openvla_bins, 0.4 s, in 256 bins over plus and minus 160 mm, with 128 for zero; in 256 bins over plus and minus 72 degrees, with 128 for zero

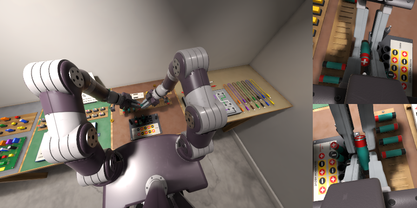R -88 11 709, -69 51 52, -23 -82 52, 17. L -120 6 687, 69 24 69, 23 83 -51, 17. Base. Camera 741, 0 -52 -85

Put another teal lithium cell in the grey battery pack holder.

129 127 128 128 128 128 97 128 128 128 128 128 128 36 128 128 128
